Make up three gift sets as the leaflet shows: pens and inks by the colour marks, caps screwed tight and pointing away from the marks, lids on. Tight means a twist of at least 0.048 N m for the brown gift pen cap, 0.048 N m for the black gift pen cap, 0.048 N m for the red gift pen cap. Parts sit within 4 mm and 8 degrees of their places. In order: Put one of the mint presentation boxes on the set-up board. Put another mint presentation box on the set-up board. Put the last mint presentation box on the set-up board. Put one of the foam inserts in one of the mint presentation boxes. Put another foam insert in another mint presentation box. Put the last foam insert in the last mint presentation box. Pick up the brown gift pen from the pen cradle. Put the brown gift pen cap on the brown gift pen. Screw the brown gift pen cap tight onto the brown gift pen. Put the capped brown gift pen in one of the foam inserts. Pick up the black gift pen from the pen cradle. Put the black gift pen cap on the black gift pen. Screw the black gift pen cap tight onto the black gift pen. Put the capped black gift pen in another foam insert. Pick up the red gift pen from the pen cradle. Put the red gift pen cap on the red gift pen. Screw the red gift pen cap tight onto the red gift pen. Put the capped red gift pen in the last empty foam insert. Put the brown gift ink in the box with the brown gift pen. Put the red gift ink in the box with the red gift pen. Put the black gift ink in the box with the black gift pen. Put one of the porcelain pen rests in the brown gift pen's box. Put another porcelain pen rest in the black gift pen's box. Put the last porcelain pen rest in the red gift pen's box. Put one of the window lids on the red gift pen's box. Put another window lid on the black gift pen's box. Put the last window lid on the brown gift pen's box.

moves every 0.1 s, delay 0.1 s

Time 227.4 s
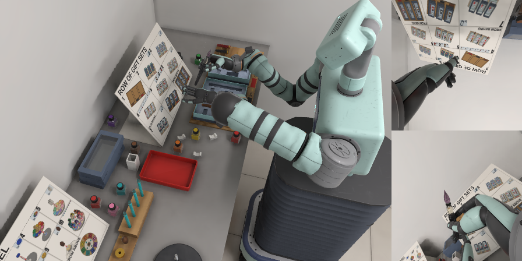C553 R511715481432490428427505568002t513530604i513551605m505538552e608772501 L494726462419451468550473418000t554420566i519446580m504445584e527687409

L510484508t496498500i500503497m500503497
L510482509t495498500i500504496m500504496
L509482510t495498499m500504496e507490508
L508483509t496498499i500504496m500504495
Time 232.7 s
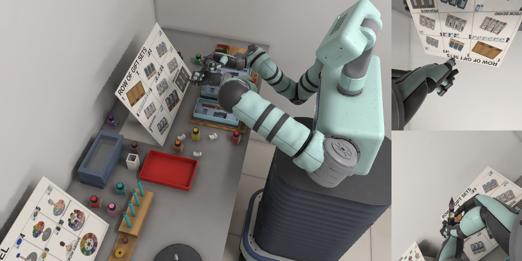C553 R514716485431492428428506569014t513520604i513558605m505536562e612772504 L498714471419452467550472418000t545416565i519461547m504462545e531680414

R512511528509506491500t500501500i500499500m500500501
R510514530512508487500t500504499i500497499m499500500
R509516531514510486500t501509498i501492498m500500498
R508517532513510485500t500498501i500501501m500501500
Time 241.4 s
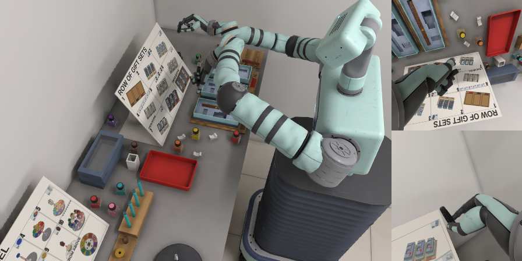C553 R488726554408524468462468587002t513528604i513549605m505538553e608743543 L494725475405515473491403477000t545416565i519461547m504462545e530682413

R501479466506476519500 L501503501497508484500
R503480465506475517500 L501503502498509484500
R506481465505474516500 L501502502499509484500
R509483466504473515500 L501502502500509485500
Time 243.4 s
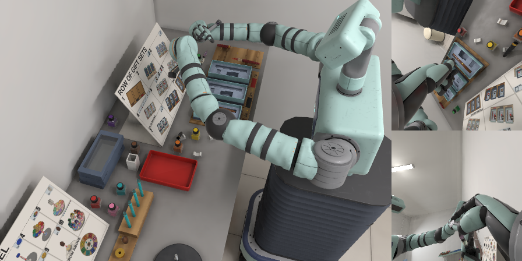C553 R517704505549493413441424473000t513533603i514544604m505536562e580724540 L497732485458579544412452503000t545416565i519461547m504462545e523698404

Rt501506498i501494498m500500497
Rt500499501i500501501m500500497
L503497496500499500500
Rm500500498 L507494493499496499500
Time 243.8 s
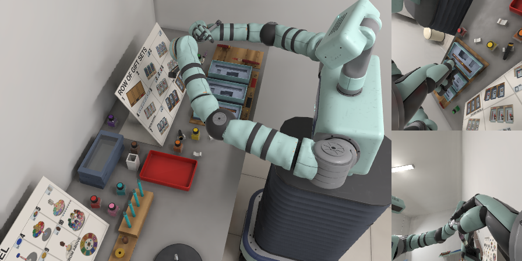C553 R517704505549493413441424473000t513533603i514544605m505537557e580724540 L497732485458579544412452502000t545416565i519461547m504462545e523698403

Rt500498501i499503501m500500505 L511490487498491497500
L517485480497486495500
L523483474497482493500
L525482471496480492500
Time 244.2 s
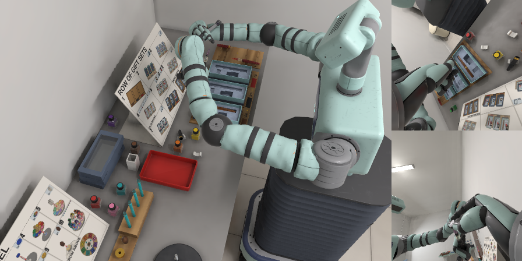C553 R517704505549493413441424473000t513531604i513547606m505536562e580724540 L504727477455583532411457486000t545416565i519461547m504462545e519696394

L525482470496479491500
L526483470497479491500
L526484470497479491500
L525485470497479490500
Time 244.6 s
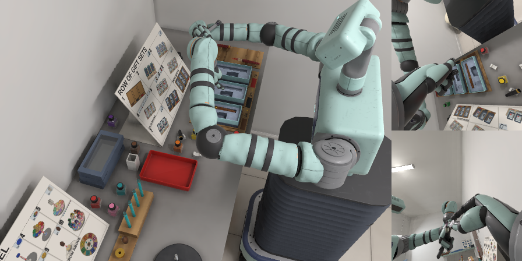C553 R517704505549493413441424473000t512531604i513547606m505537562e580724540 L514720464458590514415467459000t545416565i519461547m504462545e516690381

L526485470498479489500
L526485469499479490500
L526485468499479490500
L526486468500479489500
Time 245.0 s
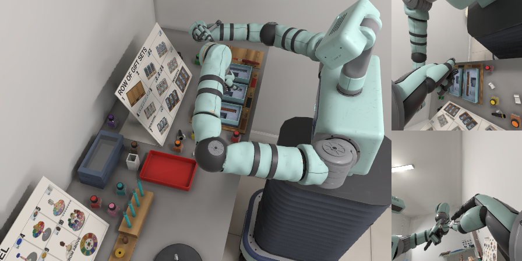C553 R517704505549493413441424473000t512531604i513547606m505537562e580724540 L526714450469595501428477434000t545416565i519461547m504462545e516683366

L525487468501479489500
L525487468502479490500
L526487468502479490500
L527489467502479490500
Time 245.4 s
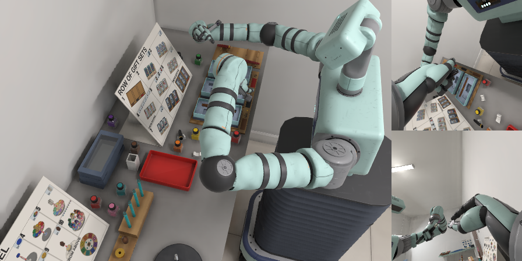C553 R517704505549493413441424473000t512531604i513547606m505537562e580724540 L537709436484599496450488414000t545416565i519461547m504462545e520678349

L526490467503480491500
L525492469504481491500
L522494473504483492500
L515495481503488494500
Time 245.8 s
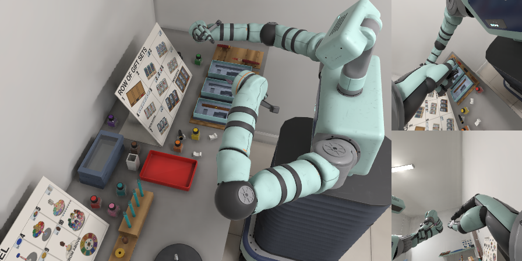C553 R518703505549493413441424473000t512531604i513547606m505537562e580724540 L548706423497600499476498403000t545416565i519461547m504462545e529674331

L509497489501493496500
L504498496
hold
L501498500500500500500
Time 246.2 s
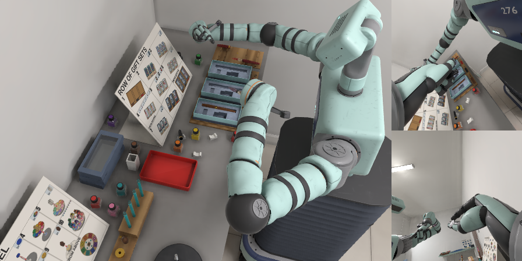C553 R517704505549493413441424473000t512531604i513547606m505537562e580724540 L550706420500600500482500402000t545416565i519461547m504462545e532674327

hold
R501498498
R498499492501501499500 L501499499
R491502480503502498500e493497496
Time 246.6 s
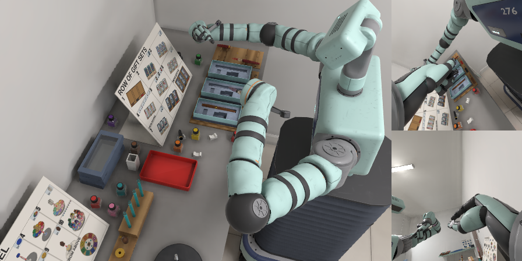C553 R517704505549493413441424473000t513531604i513547606m505537562e580724540 L550706420500600500482500402000t545416565i519461547m504462545e532674327

R483506466506503497500e488493493
R477510453509504494500e485491491
R473515442511506492500e482489489
R471522434514509491500e481486488
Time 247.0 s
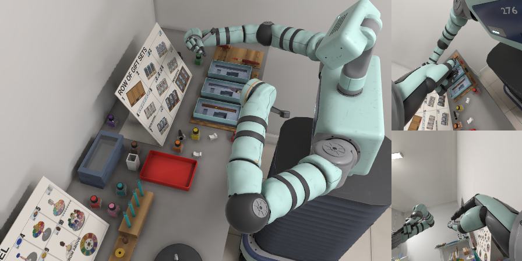C553 R508708488545498411435431469000t513531604i513547606m505537562e576721538 L550706420500600500482500402000t545416565i519461547m504462545e532674327

R472530430518511489500e480483487
R474540431521512487500e480481485
R478550439524514486500e481479484
R483559450528516487500e482477485
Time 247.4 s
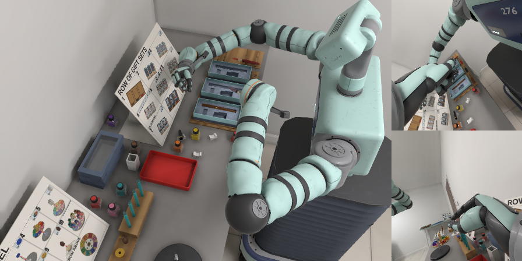C553 R495724458532516407419453464000t513531604i513547606m505537562e567715531 L550706420500600500482500402000t545416565i519461547m504462545e532674327

R488565466531517488500e484476486
R492567483532517489500e487477486
R496562499531517491500e488477486
R500554512530516493500e490478488
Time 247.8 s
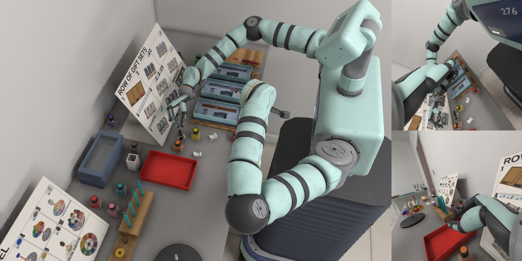C553 R489754446517551416405484472000t513531604i513547606m505537562e560706525 L550706420500600500482500402000t545416565i519461547m504462545e532674327

R502545520527513495500e492481489
R502532521522510497500
R502520517516507498500
R502509509508504499500
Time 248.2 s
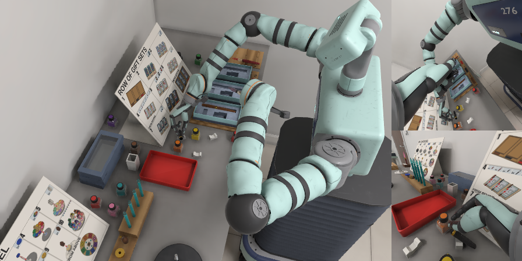C553 R489773454508576436401499486000t513531604i513547606m505537562e557698521 L550706420500600500482500402000t545416565i519461547m504462545e532674327

R501502503503501500500
R501499501
hold
hold
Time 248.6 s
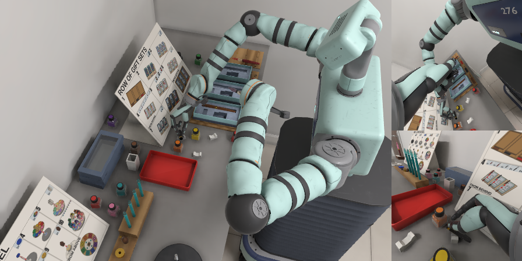C553 R489775456507579440401500488000t513531604i513547606m505537562e556696520 L550706420500600500482500402000t545416565i519461547m504462545e532674327

hold
hold
R501499502
hold
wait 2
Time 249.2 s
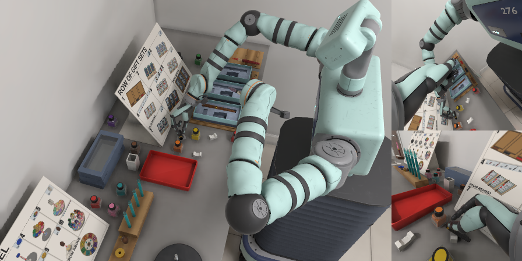C553 R489775456507579440401500488000t513531604i513547606m505537562e556696520 L550706420500600500482500402000t545416565i519461547m504462545e532674327

Rt500496500i500504500
Rt500491500i499510500
Rt500490500i499510500
Rt500493500
hold
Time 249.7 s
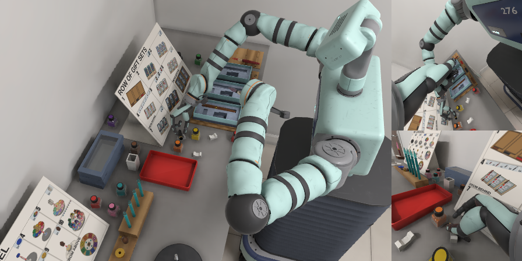C553 R489775456507579440401500488010t513523604i513556606m505537562e556696520 L550706420500600500482500402000t545416565i519461547m504462545e532674327

hold
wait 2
R502500500
R502503501
R502507501
